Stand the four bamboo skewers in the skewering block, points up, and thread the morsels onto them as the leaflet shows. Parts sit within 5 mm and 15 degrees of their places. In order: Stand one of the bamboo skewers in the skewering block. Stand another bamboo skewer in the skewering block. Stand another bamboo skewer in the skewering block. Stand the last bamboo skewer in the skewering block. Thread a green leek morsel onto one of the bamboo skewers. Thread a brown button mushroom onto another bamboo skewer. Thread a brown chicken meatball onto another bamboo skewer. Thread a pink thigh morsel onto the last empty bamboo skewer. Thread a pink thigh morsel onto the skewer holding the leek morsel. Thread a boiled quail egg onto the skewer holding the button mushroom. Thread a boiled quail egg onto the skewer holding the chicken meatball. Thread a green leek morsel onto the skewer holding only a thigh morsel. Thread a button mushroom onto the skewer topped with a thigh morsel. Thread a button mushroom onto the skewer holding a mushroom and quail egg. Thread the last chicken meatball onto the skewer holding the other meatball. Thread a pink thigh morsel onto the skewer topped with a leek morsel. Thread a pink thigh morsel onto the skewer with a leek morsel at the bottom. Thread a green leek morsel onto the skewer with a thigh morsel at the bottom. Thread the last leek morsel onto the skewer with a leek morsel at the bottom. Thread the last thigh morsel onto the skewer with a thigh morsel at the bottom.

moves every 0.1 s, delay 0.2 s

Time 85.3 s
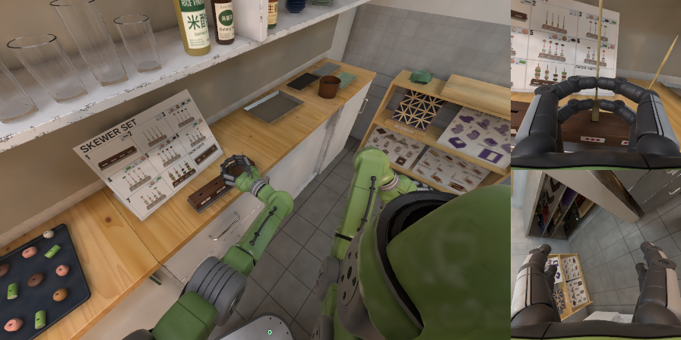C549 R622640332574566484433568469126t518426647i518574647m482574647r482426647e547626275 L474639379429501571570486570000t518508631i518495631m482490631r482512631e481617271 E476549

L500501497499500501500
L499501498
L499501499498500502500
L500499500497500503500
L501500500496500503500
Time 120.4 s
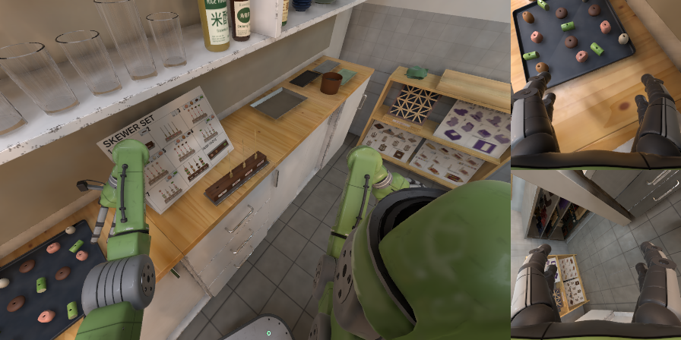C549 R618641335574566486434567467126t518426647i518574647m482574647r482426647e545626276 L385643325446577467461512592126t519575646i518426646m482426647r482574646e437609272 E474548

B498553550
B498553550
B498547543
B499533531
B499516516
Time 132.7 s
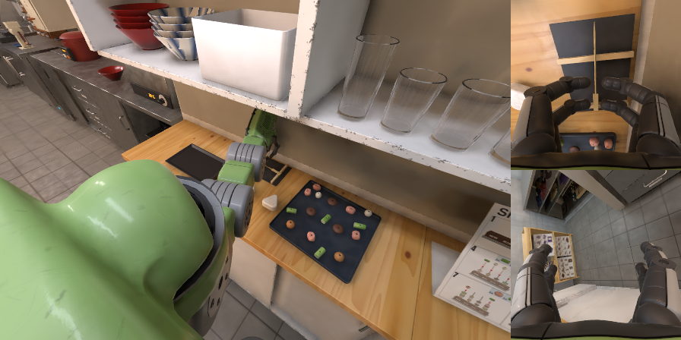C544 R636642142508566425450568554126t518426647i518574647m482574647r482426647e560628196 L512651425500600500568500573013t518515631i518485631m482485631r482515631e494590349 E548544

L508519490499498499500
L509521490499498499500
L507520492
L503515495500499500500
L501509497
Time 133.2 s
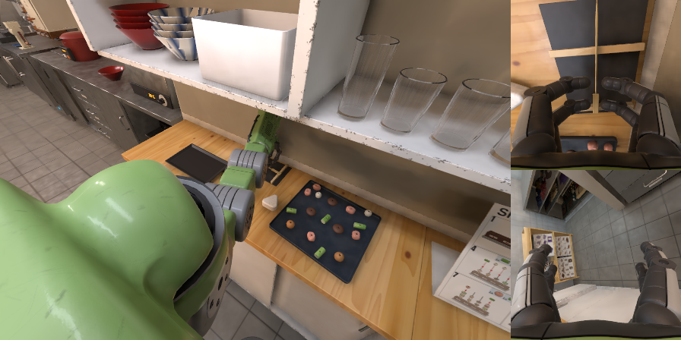C544 R636642142508566425450568554126t518426647i518574647m482574647r482426647e560628196 L515658422501600499566500575013t518515631i518485631m482485631r482515631e495595347 E548544

L499505498
L499502498
hold
hold
Lt500496500i500503500m500503500r500497500
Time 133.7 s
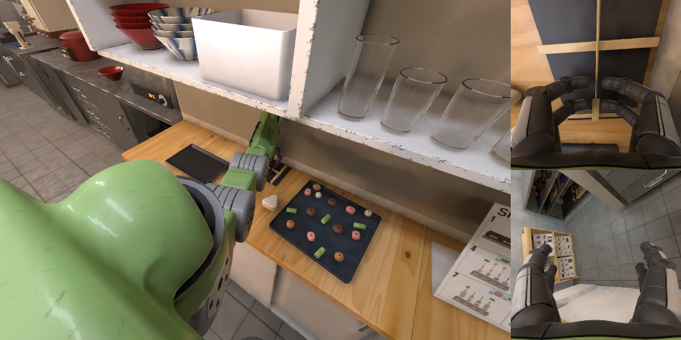C544 R636642142508566425450568554126t518426647i518574647m482574647r482426647e560628196 L516663421501600498566501575013t518515631i518485631m482485631r482515631e496597347 E548544

Lt500494500i500505500m500505500r500495500
Li500505500m500505500r500495500
Lt500496500i500505500m500505500r500495500
Lt500496500i500505500m500501500r500499500
Li500505500
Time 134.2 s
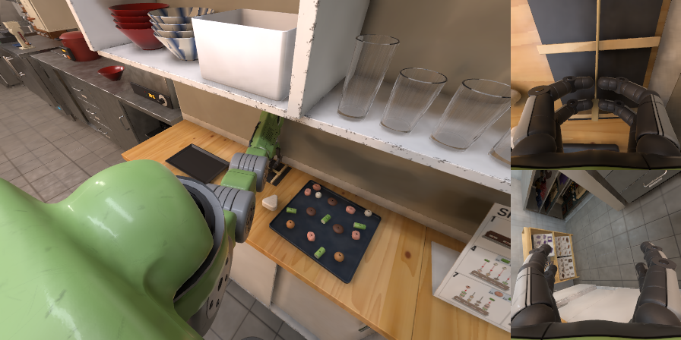C544 R636642142508566425450568554126t518426647i518574647m482574647r482426647e560628196 L516663421501600499566500575003t518509631i518490631m482489631r482511631e496597347 E548544

Lt500501499i500501499m500503498r500497498
Lt500499497i500504497m500507496r500493496
Lt500495495i500508493m500511493r500489493
Lt500492495i500512492m500515491r500485491
hold
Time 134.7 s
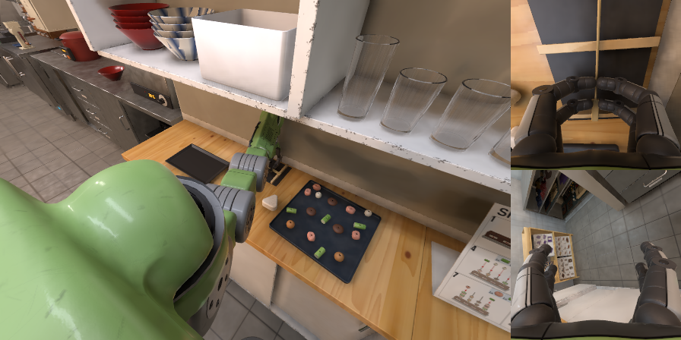C544 R636642142508566425450568554126t518426647i518574647m482574647r482426647e560628196 L516663421501600499566500575000t518507630i518493630m482489631r482511631e496597347 E548544

Li500510494
hold
Lt500494496
Lt500498497i500505496m500511493r500489493
Lt500504500i500497500m500503497r500497497
Lt500508502i500491502m500497499r500503499
Lt500508502i500490502m500496499r500504499
Lm500495500r500505500
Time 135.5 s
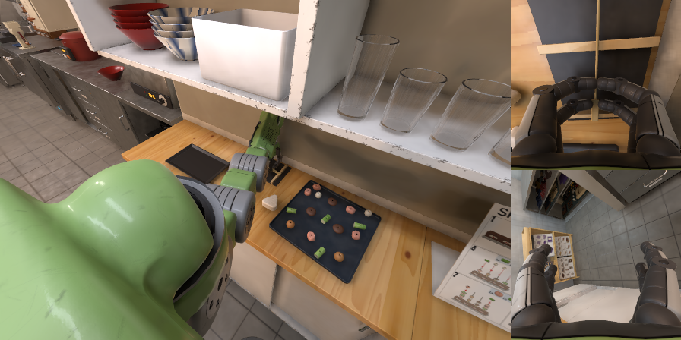C544 R636642142508566425450568554126t518426647i518574647m482574647r482426647e560628196 L516664421501600499566500575000t518508629i518494628m482489631r482511631e496597347 E548544

Lm500498500r500503500
Lr500501500
hold
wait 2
L500499499499500498500
L500499499498500497500t500497500i500502500m500502500r500498500
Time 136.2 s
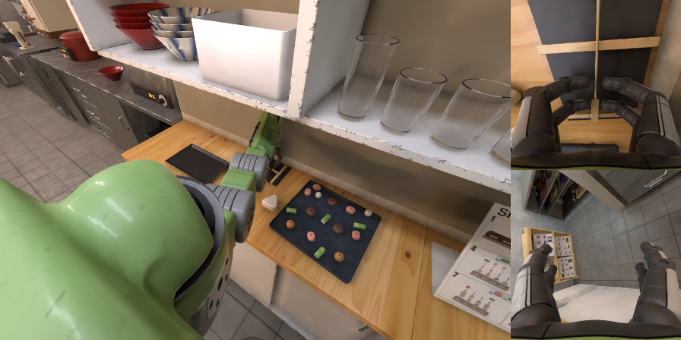C544 R636642142508566425450568554126t518426647i518574647m482574647r482426647e560628196 L516663421501600499566500575015t518515631i518485630m482485630r482516630e496597347 E548544

Lt500494500i500504500m500505500r500495500
L499499498i500504500
Lt500496500i500505500m500505500r500495500
Lt500497500i500505500m500505500r500495500
Lt500497500m500500499r500501500
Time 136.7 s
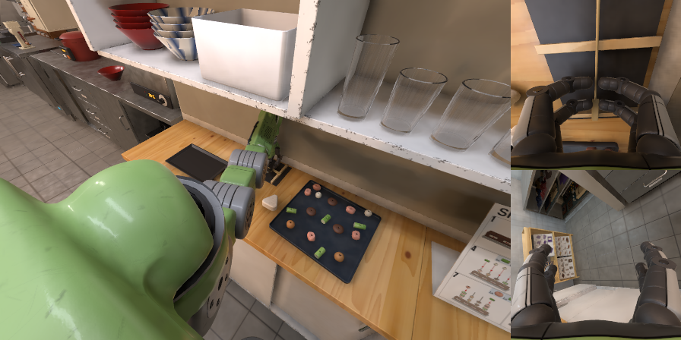C544 R636642142508566425450568554126t518426647i518574647m482574647r482426647e560628196 L516664421504600497566500575006t518510631i518488630m482489630r482512630e495595348 E548544

Lt500496500i500505500m500500499r500500499
Lt500496500i500504500
Lt500499498i500503498m500505498r500494497
Lt500497496i500508494m500511495r500489495
Lt500494494i500512491m500515492r500486493
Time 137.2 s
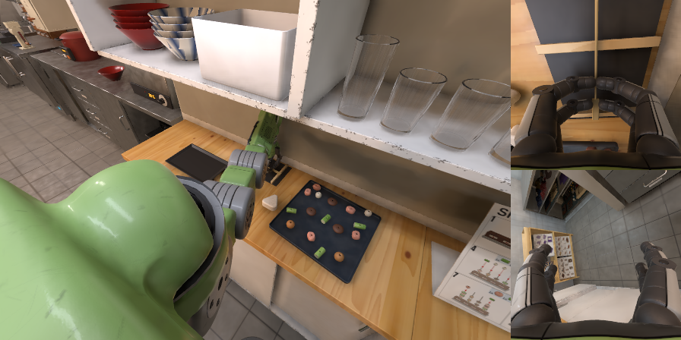C544 R636642142508566425450568554126t518426647i518574647m482574647r482426647e560628196 L516663421504600497566500575000t518506631i518493631m482489631r482512630e495595348 E548544

Lm500511494
Lt500492495i500512492m500510494r500490495
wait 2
L499496498
L499494499
L499494499
